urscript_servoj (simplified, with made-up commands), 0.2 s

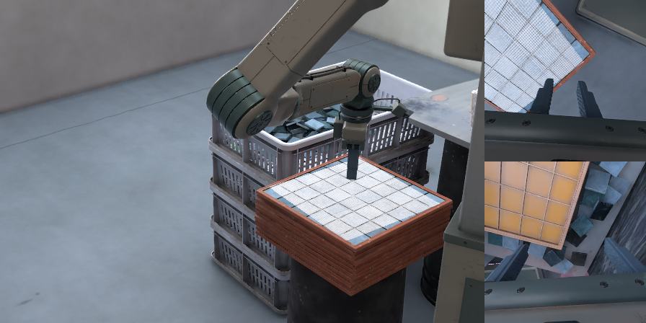R joints 40 19 45 15 -87 -14, 684 -464 176, 0 0 -100, 0 -100 0, 110. L joints -32 33 119 28 -84 -58, 253 376 137, 0 0 -100, -96 -29 0, 33. Torso joints 827. Camera -1215 -130 947, 79 41 -46, 47 -88 0
right: servoj([0.7030, 0.3364, 0.7852, 0.2544, -1.5185, -0.2362])
right: rq_move(0)
left: servoj([-0.5555, 0.5741, 2.0822, 0.4825, -1.4587, -1.0084])
left: rq_move(178)
set_torso([0.827])

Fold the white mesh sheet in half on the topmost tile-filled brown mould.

left: servoj([-0.5434, 0.5311, 2.0283, 0.4529, -1.4315, -1.0513])
